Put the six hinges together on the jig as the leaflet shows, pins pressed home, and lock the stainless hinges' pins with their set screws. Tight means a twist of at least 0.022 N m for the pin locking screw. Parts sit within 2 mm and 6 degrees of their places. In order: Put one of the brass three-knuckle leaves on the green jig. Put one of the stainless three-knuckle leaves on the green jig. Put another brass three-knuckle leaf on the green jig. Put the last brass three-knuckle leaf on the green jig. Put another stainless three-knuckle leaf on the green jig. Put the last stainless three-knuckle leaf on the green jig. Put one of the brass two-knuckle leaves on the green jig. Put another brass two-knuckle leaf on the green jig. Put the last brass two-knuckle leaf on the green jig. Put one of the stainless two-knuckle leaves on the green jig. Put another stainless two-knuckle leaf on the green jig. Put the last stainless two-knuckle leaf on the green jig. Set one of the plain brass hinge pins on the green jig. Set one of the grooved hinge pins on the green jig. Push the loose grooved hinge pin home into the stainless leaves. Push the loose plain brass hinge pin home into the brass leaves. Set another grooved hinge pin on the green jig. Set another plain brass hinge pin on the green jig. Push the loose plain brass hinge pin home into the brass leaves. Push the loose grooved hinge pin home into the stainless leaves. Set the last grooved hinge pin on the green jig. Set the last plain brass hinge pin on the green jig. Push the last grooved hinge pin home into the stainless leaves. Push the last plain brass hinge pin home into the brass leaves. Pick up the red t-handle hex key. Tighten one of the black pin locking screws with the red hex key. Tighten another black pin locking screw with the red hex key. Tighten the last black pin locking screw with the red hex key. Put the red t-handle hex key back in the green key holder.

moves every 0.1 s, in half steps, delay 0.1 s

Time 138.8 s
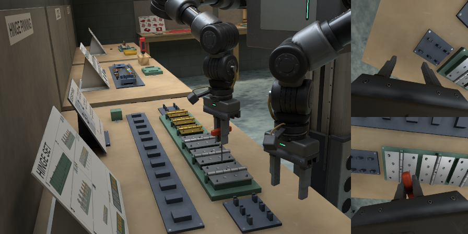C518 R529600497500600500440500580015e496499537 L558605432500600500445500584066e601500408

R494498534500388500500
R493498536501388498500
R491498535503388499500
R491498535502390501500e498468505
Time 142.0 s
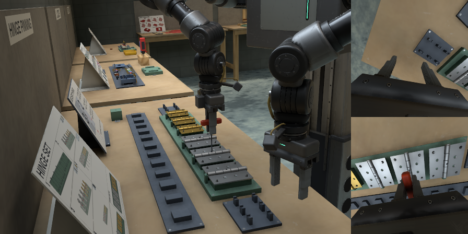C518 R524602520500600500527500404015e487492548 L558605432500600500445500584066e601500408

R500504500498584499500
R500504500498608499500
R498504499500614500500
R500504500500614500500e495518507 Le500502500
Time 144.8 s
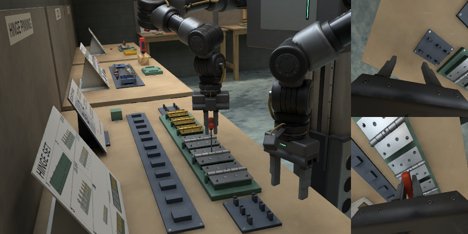C518 R523602520499600500600501491015e482508556 L558605432500600500445500584066e602500408

hold
hold
R500496500
R500490500
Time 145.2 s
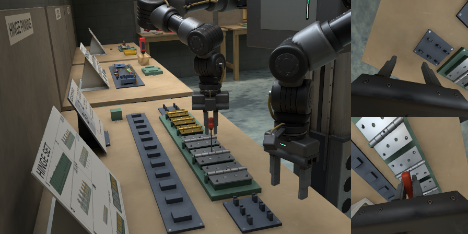C518 R523602520499600500600501491015e482508556 L558605432500600500445500584066e602500408

R500484500
R499482502500498500500
R500488500500484500500
R500494500500464500500
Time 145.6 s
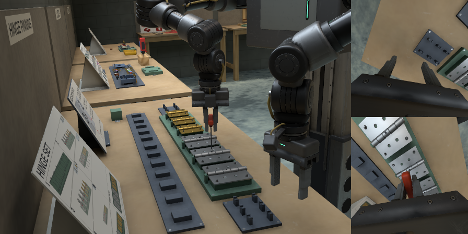C518 R523600520500600500600500492015e482506556 L558605432500600500445500584066e602500408

R500498500500434500500
R500500500502408501500e504484491
R500500500502392501500
R502498501500388500500
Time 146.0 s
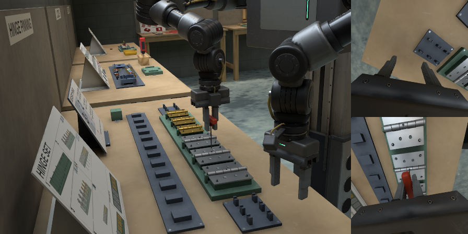C518 R523599520499600500591500541015e482504556 L558605432500600500445500584066e602500408

R502498501500386500500e502482496
R499498502500384500500
R500498500500386500500
R500498500500386500500e504480491
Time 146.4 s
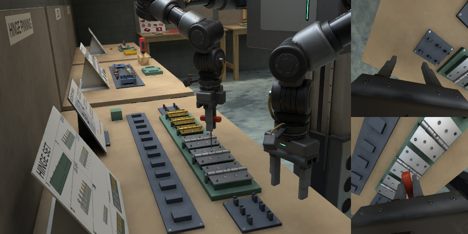C518 R523599520500600500535500594015e483501554 L558605432500600500445500584066e602500408

R500500500500386500500
R500500500500384500500
R501500503500384500500
R500498500500384500500e506478492
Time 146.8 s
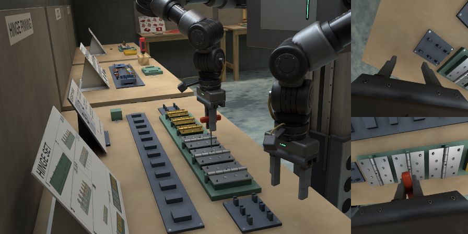C518 R523599520500600500458500591015e483498553 L558605432500600500445500584066e602500408

R499498502500386500500
R500498500500384500500
R500498500500384500500
R500498500500386500500e508482491
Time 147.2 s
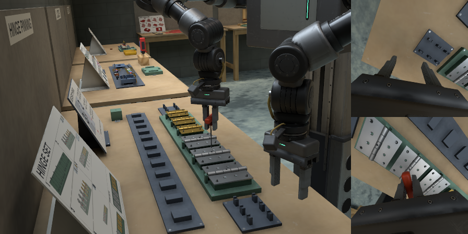C518 R523599520500600500406500533015e484494552 L558605432500600500445500584066e602500408

R500500500500386500500
R500500500500384500500
R500498500500386500500e512480488
R501498503500384500500
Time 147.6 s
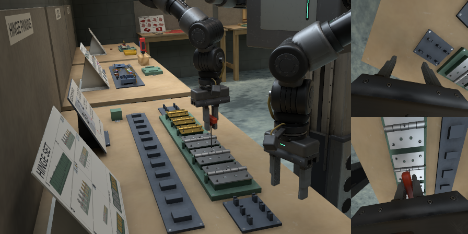C518 R523599520500600500410500456015e486491550 L558605432500600500445500584066e602500408

R502498501500384500500
R500498500500386500500e496502505
R500498500502388501500
R499500502502394501500
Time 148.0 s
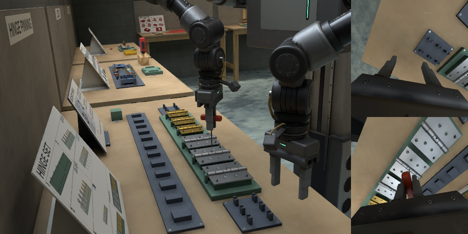C518 R524598520500600500469500405015e487488549 L559605432500600500445500584066e602500408

R497500501500416500500
R500500500501442498500
R500498500500470500500
hold
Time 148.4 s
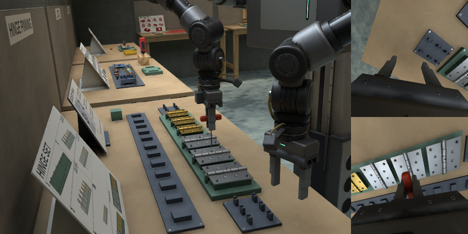C518 R523598520500600500521500402015e488487548 L558605432500600500445500584066e602500408

R500500500500498500500
hold
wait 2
R502502501
R502506501500502500500
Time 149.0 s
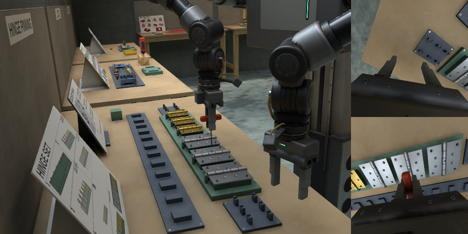C518 R523598520500600500523500403015e488487548 L558605432500600500445500584066e602500408

R502506501500508500500
R500504500500514500500
R500504500500522500500
R499506502500528500500
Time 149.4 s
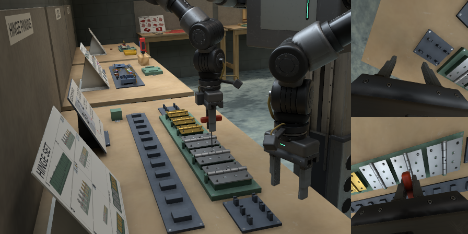C518 R524599520500600500518500402015e488488548 L558605432500600500445500584066e602500408

R499506502500534500500
R500504500499534502500
R502504501499526502500
R502506501500516500500
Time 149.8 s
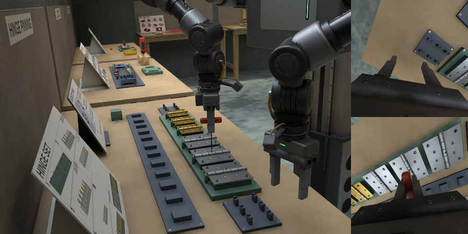C518 R523601520500600500496500400015e487490548 L558605432500600500445500584066e602500408

R500508500
R500510500500510500500
R500508500500546500500
R500504500500588500500
